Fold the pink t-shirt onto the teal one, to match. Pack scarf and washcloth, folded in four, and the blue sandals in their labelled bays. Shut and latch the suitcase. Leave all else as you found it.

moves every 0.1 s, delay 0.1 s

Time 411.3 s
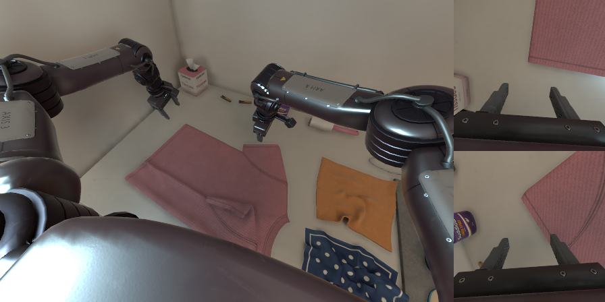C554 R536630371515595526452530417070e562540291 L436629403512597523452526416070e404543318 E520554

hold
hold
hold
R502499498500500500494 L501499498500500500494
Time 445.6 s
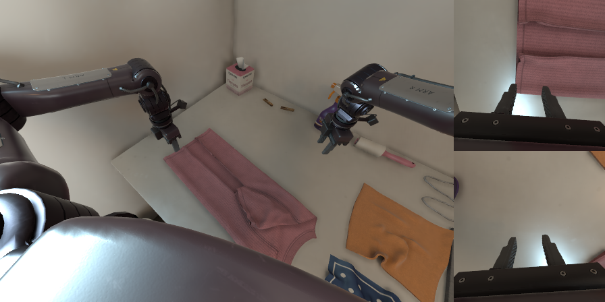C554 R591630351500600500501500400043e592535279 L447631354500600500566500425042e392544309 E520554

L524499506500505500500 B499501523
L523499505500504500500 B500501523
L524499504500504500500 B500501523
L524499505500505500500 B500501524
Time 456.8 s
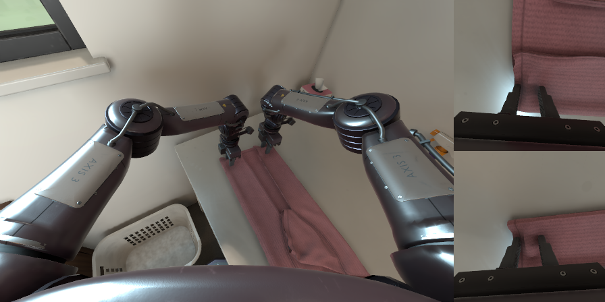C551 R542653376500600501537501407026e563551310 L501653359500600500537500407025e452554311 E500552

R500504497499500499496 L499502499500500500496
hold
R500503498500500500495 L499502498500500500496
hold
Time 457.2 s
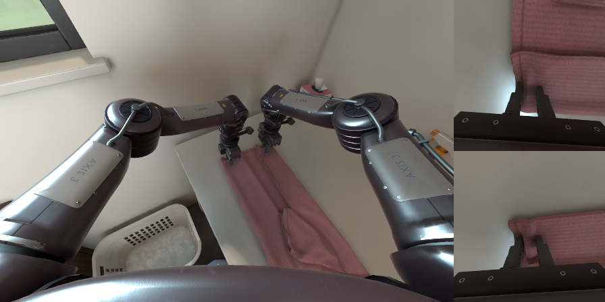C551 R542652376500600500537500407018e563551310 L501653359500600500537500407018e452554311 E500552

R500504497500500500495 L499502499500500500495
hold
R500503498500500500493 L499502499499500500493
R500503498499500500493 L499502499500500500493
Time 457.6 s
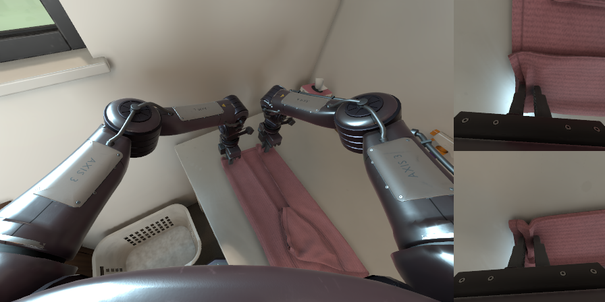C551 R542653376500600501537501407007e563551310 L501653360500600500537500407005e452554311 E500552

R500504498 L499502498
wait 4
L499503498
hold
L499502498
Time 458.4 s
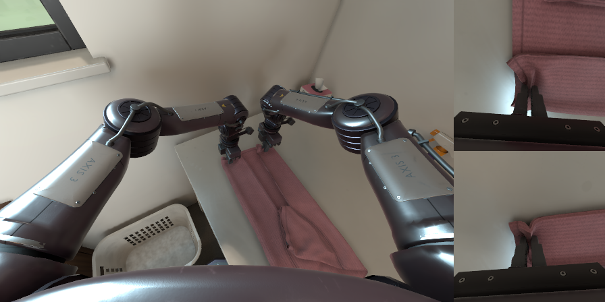C551 R542653376500600500537500407007e562552310 L501653360500600501537501407005e452554311 E500552

hold
hold
hold
L499503498
hold
L499502498
hold
hold
hold
hold
L499503498
hold
L499502498
hold
hold
hold
hold
hold
hold
L499503498
hold
L499502498
hold
hold
hold
hold
L499503498
hold
L499502498
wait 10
L499503498
hold
L499502498
hold
hold
hold
hold
hold
hold
R501500496501500500500 L500498497
R502495495 L501493496500500501500
R503489494502500500500 L502487495501500501500
R504483492503499501500 L503483493502500501500
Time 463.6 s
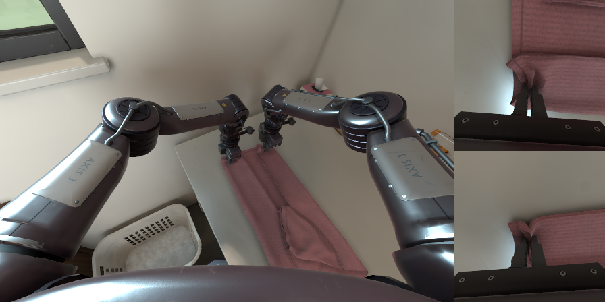C551 R543651375500600501537501407007e567548309 L501651358499600501537501407005e451552310 E500552

R504482490503499501500 L502482492502500501500
R503483490502500501500 L503484491502500501500
R503485490502500501500 L503485490502500501500
R503486490 L503486489502500501500
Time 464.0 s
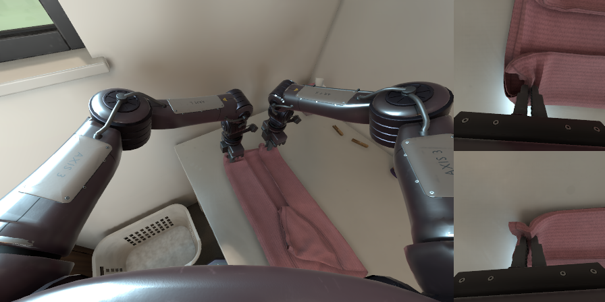C551 R544644371498600505537505407007e578543306 L503644355498600504537504407005e448548311 E500552

R504488489501500500500 L503488489502500500500
R503489489502500501500 L503489489502500500500
R502491490 L501491491e503485499
R501493492 L501494492501500501500e505487499
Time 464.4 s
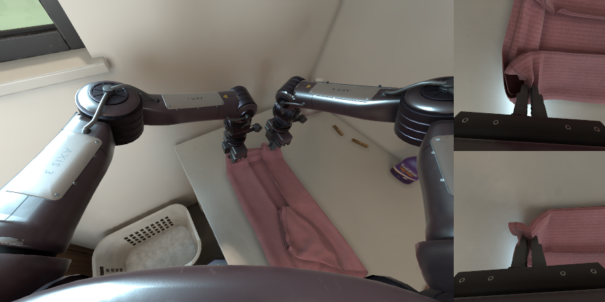C551 R546639367497600508537509408007e585539303 L504639351497600507537507407005e446543311 E500552

R501496496 L500496495
hold
hold
R499500498 L499500499
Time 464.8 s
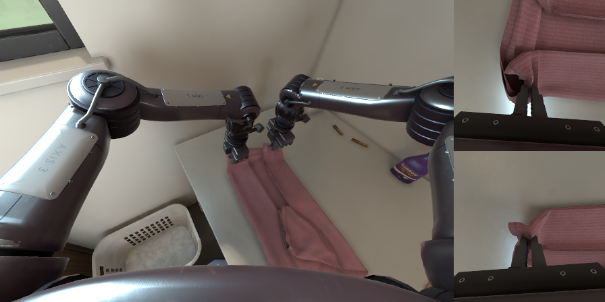C551 R546638366497600508537508408007e585539302 L505637350496600508537508407005e446541311 E500552

hold
hold
hold
R501495495501500500500 L500496495
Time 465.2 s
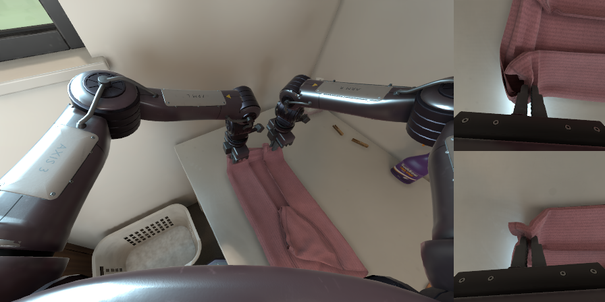C551 R546638366497600508537508408007e586539302 L505637350496600508537508407005e446541311 E500552

R502491490502500500500 L502491490501500500500
R504487486503500501500 L504487485502500501500e500490499
R506484483 L505485482503500501500e503484498
R506483483502501501500 L505485482503500501500e503482497
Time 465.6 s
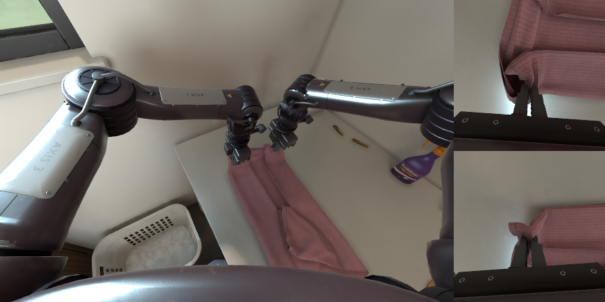C551 R548634362496599511537512408007e593536297 L506633345496599510537510408005e446537310 E500552

R506484483503501501500 L504485482502500501500e504483497
R505484483502500501500 L504484483502500501500e505482496
R505484483502500501500 L505484483503500501500e505484496
R506485482502500501500 L505485482e506484495
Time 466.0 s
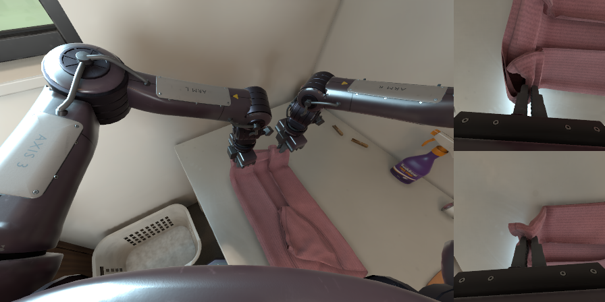C551 R551626354494599515536516408007e602533291 L509626337494599514536516408005e447528309 E500552

R506484483502500501500 L505485482502500501500e508482494
R506484483502500500500 L505485482503500501500e508484494
R505484482503500500500 L506484483e508483493
R505484482503500501500 L505484483502500501500e509482492
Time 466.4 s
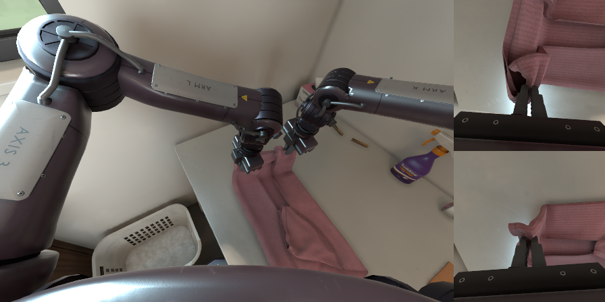C551 R554620347494598518536519409007e609531283 L511620331493598518536519409005e450520306 E500552

R506484483502500501500 L505484482502500501500e509485493
R506484483502500501500 L505484482502500501500e508489494
R505485483502500501500 L505485483502500501500e509486491
R505486484502500501500 L505486484502500501500e510483489
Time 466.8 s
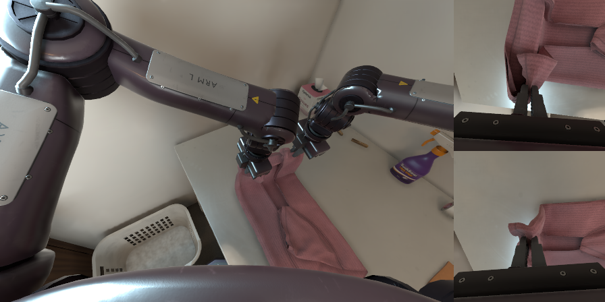C551 R556614340492597522536524410007e615531274 L514614324492597521536522409005e453513303 E500552

R505487485 L504487485502500501500e509486491
R503490488501500500500 L503489487502500500500
R502492491501500500500 L502493492501500500500
L500496496
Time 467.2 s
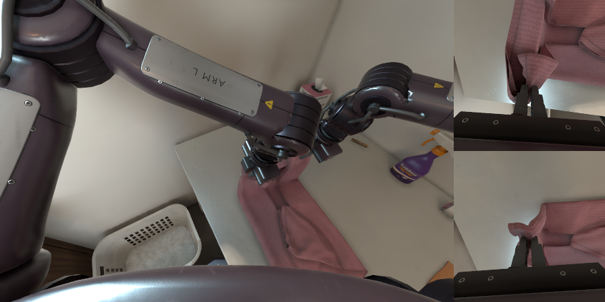C551 R558609335491597524536526410006e618532269 L516609318491597524536525410005e455509300 E500552

hold
R499499499
hold
hold
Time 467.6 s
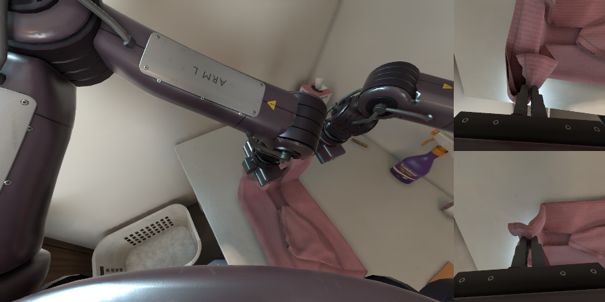C551 R559608334491597524536526410006e618532268 L516608317491597523536525410005e455509300 E500552

hold
L499499499
R498499500
hold
hold
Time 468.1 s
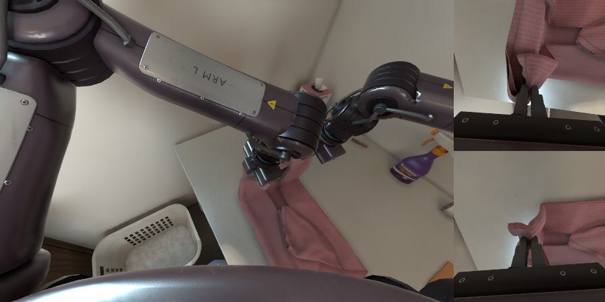C551 R559608334491597524536526410006e618531268 L516608318491597523536525410005e455509300 E500552

hold
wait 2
R498499500 L498499500 B499500500
R497499502 L497499501 B498499499
R496498502 L495499502 B498498498
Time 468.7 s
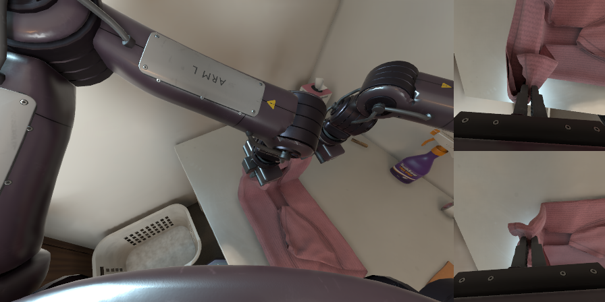C551 R558608335491597524536526410006e618531269 L515608318491597523536525410005e455509300 E500552

R495498503 L495499502501499500500 B497498497
R494499505500499500500 L495500504 B495497497
R492500506 L493500505500499500500 B494496496
R491499506501499500500 L492499505 B494496495
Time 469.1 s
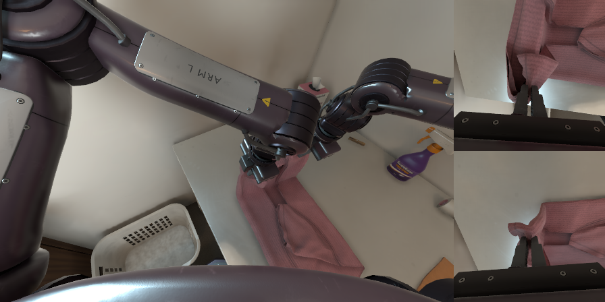C551 R556608337491597524537526411006e616530272 L513608320490597524537526411005e453509300 E500552

R491499508501499500500 L491499506500499500500 B493496495
R490499509500499500500 L489499507 B492495495
R488499510500499500500e489492513 L488499508500499500500 B492495494
R487499511500498500500e488493514 L488499509500498500500 B491494493
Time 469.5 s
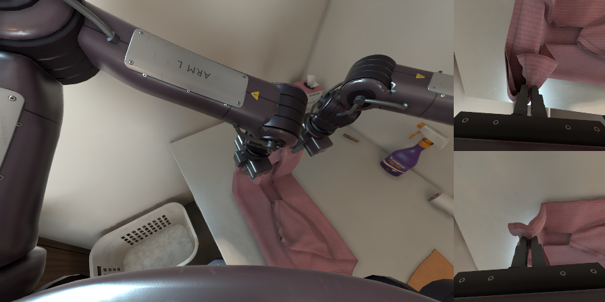C551 R552608342490597524538526411006e613528277 L509608324490597523538525411005e450509301 E500552

R486498511 L488499509 B490494492
R486499512501499500500 L487499509501498500500 B489493492
R485498513501498500500 L485499510 B489493492
R484499513 L485500511500498500500 B488493492
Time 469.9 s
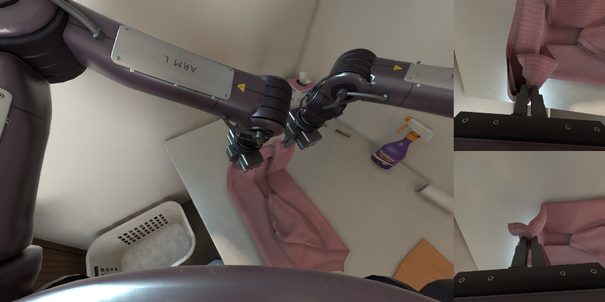C551 R546608348489596524540526412006e607527283 L504608328489597524540526412005e445509301 E500552

R483499514500498500500 L484500512e491499500 B488493491
R481499514 L483499512500498500500 B487492490
R481499514501498500500 L483498512500498500500 B487492490
R482499515501498500500 L483499511500498500500 B486491490
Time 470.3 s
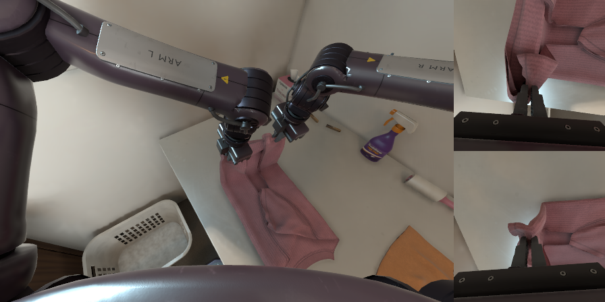C551 R538608354489596524543526414006e600526290 L497608334489597523543525413005e440508301 E500552

R481498516500498500500 L482500512500498500500 B486491490
R480499515500498500500 L482500513500498500500 B486491490
R480500515500498500500 L481499512501498500500 B486492490
R479499516501498500500 L480499512501498500500 B486491490
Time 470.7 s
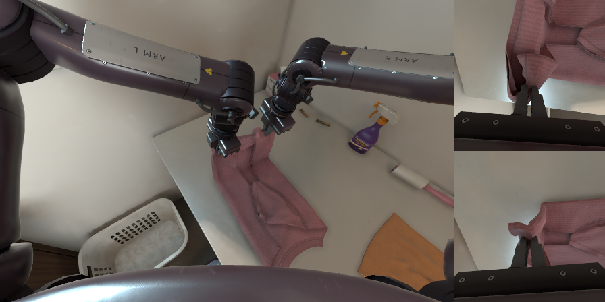C551 R530608362488597523546526415006e591526296 L490608340488597522545525415005e435509301 E500552

R479498515501498500500e476498513 L481499512500498500500 B486491489
R480499514500498500500 L481499512500498500500 B485491489
R480499515500498500500 L482499512500498500500e493500499 B485491489
R479499514501498500500 L481499512500497500500 B486491490
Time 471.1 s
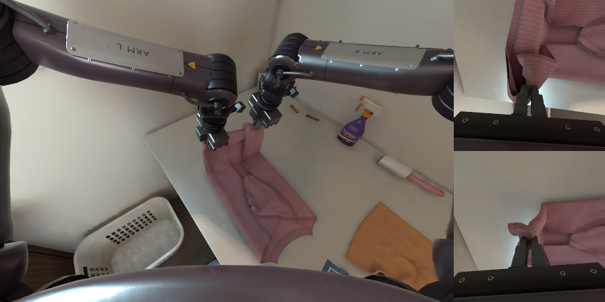C551 R520608370487597523549526417006e581525303 L481608347487597522548525416005e429509301 E500552

R480499514501498500500 L481499511 B486492490
R480499514500498500500 L481500511500498500500 B486492490
R480499513500498500500 L482499511501498500500 B487492490
R481499512501498500500 L483499510501498500500 B487492491
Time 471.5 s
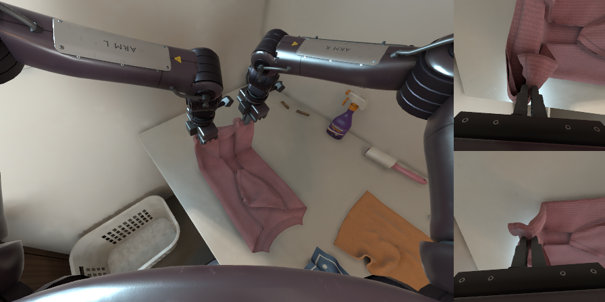C551 R513608376487597522551526418006e571526305 L474608352487597522551525418005e426509300 E500552

R483499512 L484500509500498500500 B487492491
R483499511500499500500 L484499508500498500500 B488492491
R483499510500498500500 L485498508 B489493491
R484499510 L485499509500499500500 B489493492
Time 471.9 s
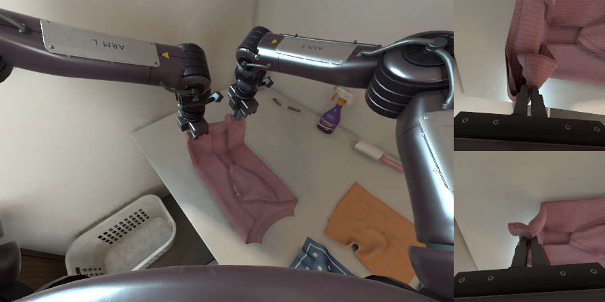C551 R504608382486597522553526419006e560528309 L466608357486597521553525419005e421510300 E500552

R485499509501498500500 L485500508500498500500e499501500 B489493493
R486499508 L487499506 B490494493
R488499507500499500500 L489498505501499501500 B491495493
R489499507500499500500 L489499505500498501500 B492495494
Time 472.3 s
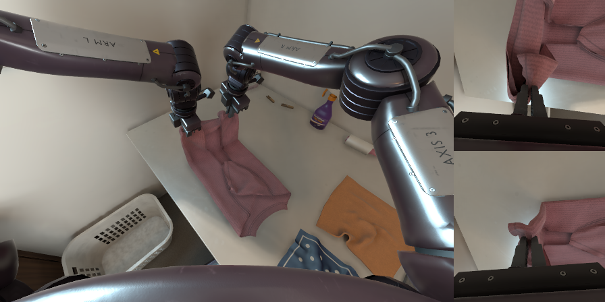C551 R499608386486597522555526420006e551529309 L461608360486597521554526420005e420510299 E500552

R489500506 L490500505 B493495495
R491500505501499500500 L491500505500499500500 B494496495
R493499504 L493499503 B494497496
R494498502 L494499502 B495497496
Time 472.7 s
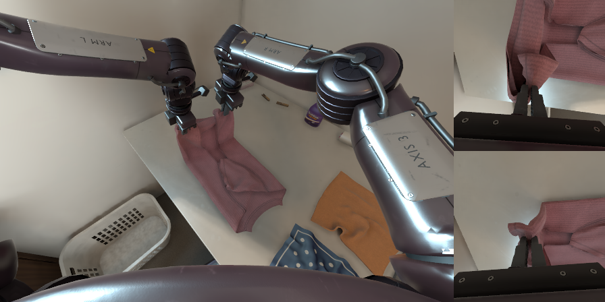C551 R495608389485596522556526421006e543531308 L457608362485597520556525421005e419511298 E500552

R495498501500499500500 L495499501501499500500 B496497497
R497499500 L497499501 B497498498
R498500500 L498499501 B498499499
hold
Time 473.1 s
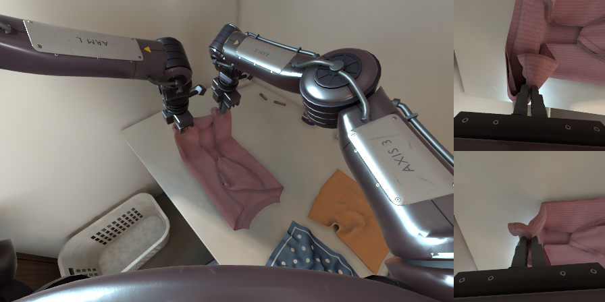C551 R492608390485597522557526422006e538533308 L455608363485597521556526422005e418511298 E500552

L499499499
L500499499
hold
hold
hold
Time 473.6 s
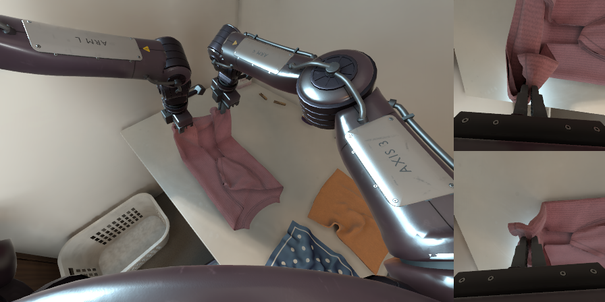C551 R492608390485597522557526422006e538533308 L455608363485597521557526422005e418511298 E500552

hold
R505496493 L504496494
R510493488501500501500 L508492489501500501500
R515490484502500502500 L513490485502500502500
R517489482502500502500 L516490483502500502500
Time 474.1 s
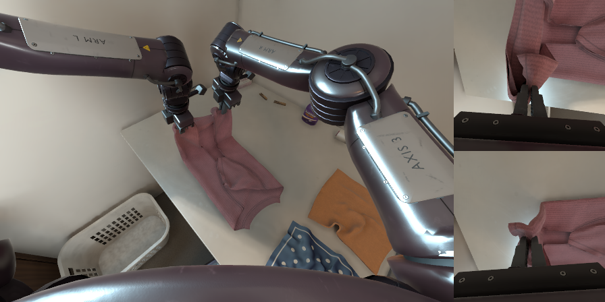C551 R495606387485596523557527422006e550529308 L457606360484596522556527422005e419509297 E500552

R516491481502500502500 L516491482502500502500
R514493482 L514493482502500501500
R514495482501500501500 L514494483502500501500
R514495482502500502500 L513495483502500502500
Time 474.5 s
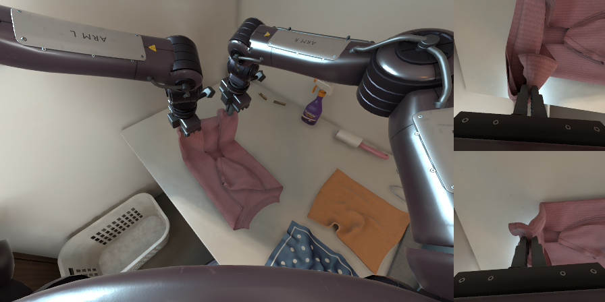C551 R501602380482595525556531423006e565526307 L463602353482595525556531423005e420506296 E500552

R514496482502500502500 L514497483502500502500
R514498482502500502500 L513498483502500501500e511496500
R513501483502500502500 L513500483501500501500
R512503483502500502500 L512503483501500501500
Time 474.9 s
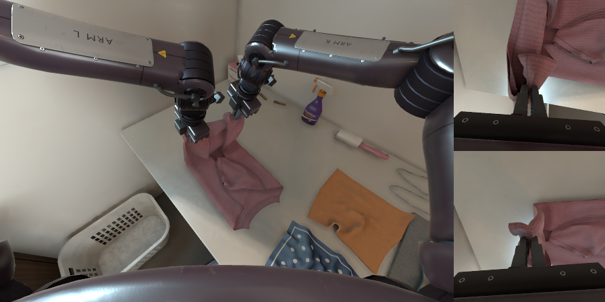C551 R507601373479594529555535424006e578526303 L469601346480594528555534424005e424504296 E500552

R511505484502500502500 L511506483501500501500
R511508484502500501500 L511508483501500501500
R512511483502500501500 L511511484501500501500
R511513483502500502500 L511513484502500501500
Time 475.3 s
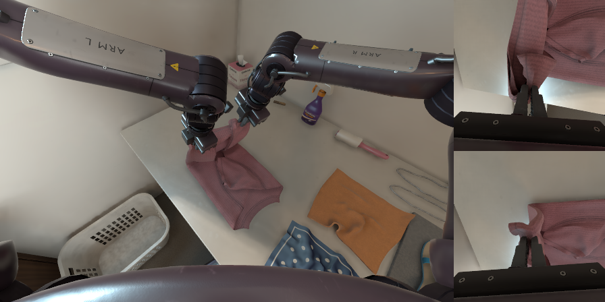C551 R512604366477592532554539425006e588528299 L474604339479593530554537424005e428505298 E500552

R511514484502500502500 L511514483
R511515484502500502500e518508491 L511514484501500501500
R510515484503500502490e516507491 L510515484501500501500
R510515484503500502500 L510515484
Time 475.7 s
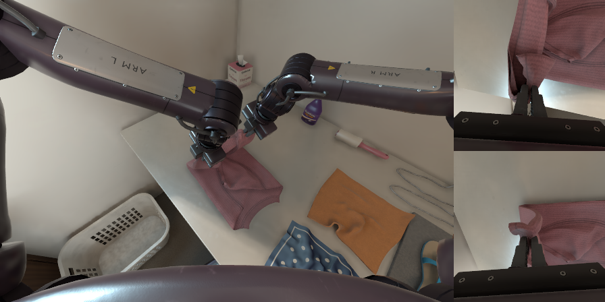C551 R517611359474590535553543427006e596532295 L479611333477592531554539425005e435508301 E500552

R510515484502500502500 L510515484501500500500
R510514485502499501500 L509514485502500501500
R510514485502499501500 L509514484e519506503
R509513485502500501500 L510513484e521501500
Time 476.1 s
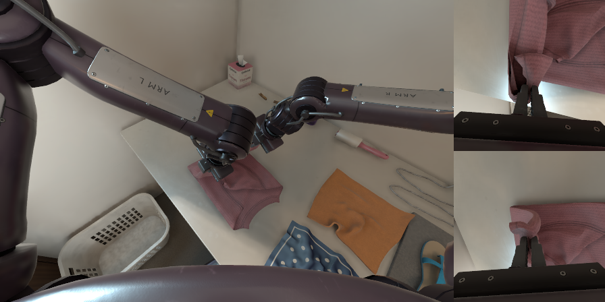C551 R522619352472588538552547429005e603536290 L484619325476591533553541426005e442511303 E500552

R510513484502501501500 L510513485e522499498
R510513484502500501500 L510513485e520502500
R510513485502500501500 L509514485e517508502
R509513486 L509514485
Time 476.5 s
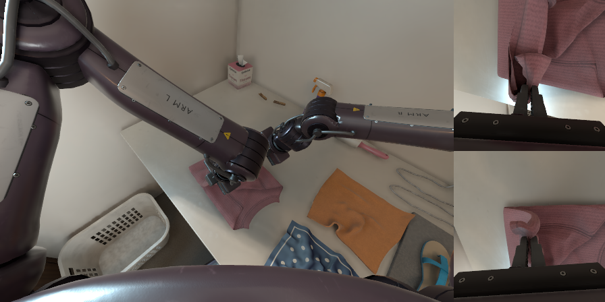C551 R526624347471587540551550430005e609540285 L488624320476591533553541426005e451513303 E500552

R509515485501500501500 L509514485
R509513486502500502500 L510513485
R510514484 L510514485e513518505
R510514484502500501500 L509514485
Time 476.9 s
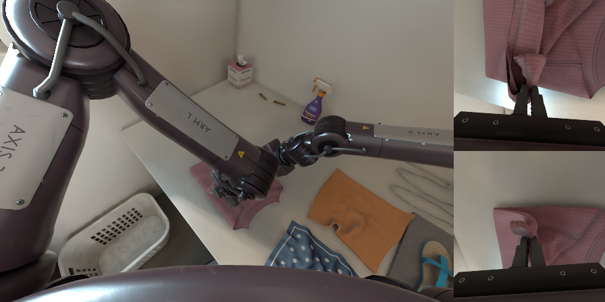C551 R531631340469585542550552431005e614544278 L493631313476591533553541426005e458519304 E500552

R509514485 L509514485
R509514485 L509514485499500499500
R510514485 L509515485
R510514485 L509515485499500499500
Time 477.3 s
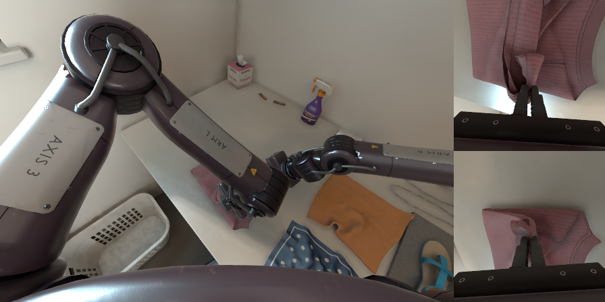C551 R535637334469585543550553432005e618547272 L497637307476592532554540426005e464525304 E500552

R508513486 L509513486499500499500
R507511488 L508511488499500499500e507513501
R506509490 L506509490499500499500e504513502
R504507493 L504507492
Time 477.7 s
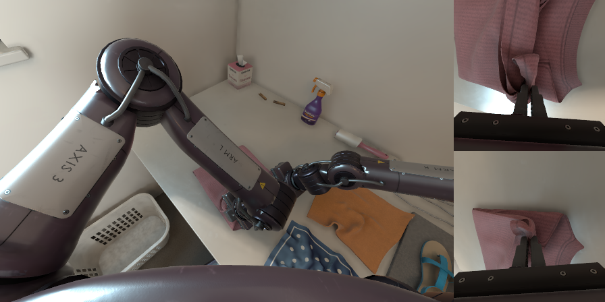C551 R538643329469585543550553432005e620549267 L501643302477592531554538425005e468531305 E500552

R502503496 L501503495
hold
R499499499
hold
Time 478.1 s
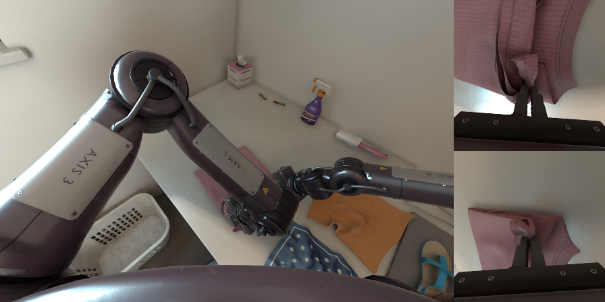C551 R540645328469585543550553432005e621550266 L502644301478593531554538425005e469532305 E500552

hold
hold
L500500500
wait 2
L499499499
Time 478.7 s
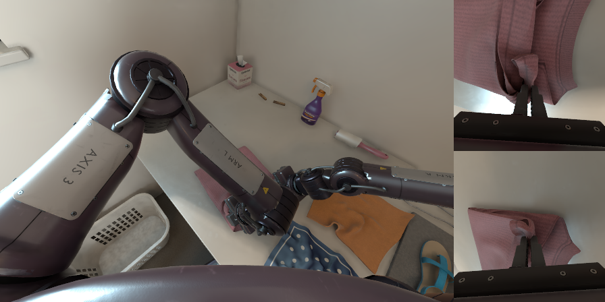C551 R540645328469585543550553432005e621550266 L502644301478593531554538425005e469532305 E500552

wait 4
R499498499500500500525 L499498499500500500525
R499497499500500500540 L499497499500500500540
R500497499500500500540 L499497499500500500540
R500497499500500500537 L499498499500500500540
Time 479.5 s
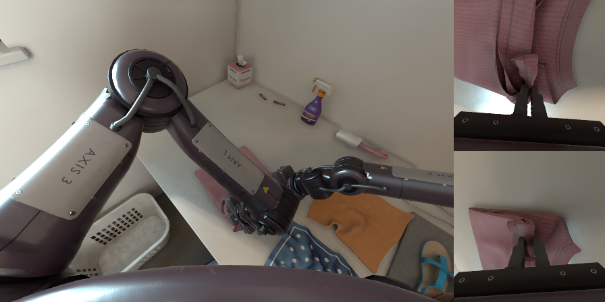C551 R540644328469585543550553431035e621549266 L502644301478593530554538425013e468531305 E500552

L499498499500500500540
R498498499500500500511 L499498500500500499532
R497498500497500498500 L498499500498500498500
R497498501494500495504 L497500500496500497508
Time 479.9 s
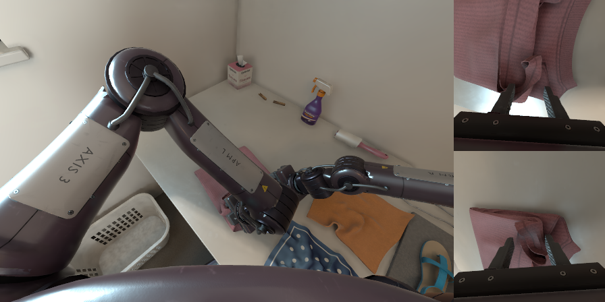C551 R539643328469586541550552431053e620549268 L502643301479593529555536424053e466531305 E500552

R498498500492500493500e486490525 L498500499494500495500
R499499498490500492504 L500500497492500494504
R502500495488500492500 L502501495491500493500
R504502493488500491500 L504502492491500493500
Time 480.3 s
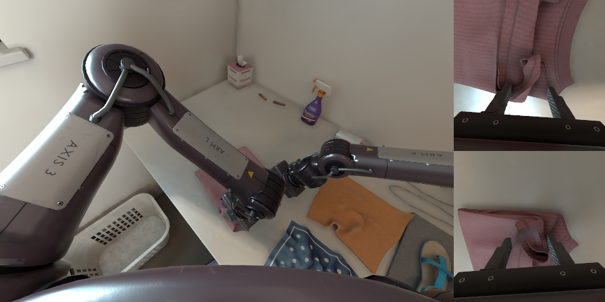C551 R540644327479594528555535424061e615545278 L502644300487597518557523421061e457531308 E500552

R506504490489500491500 L506503490491500493500
R508505487489500491500 L508504488490500493500
R511504485489500491500 L510505484491500493500
R512503482489500492500 L512503482491500493500
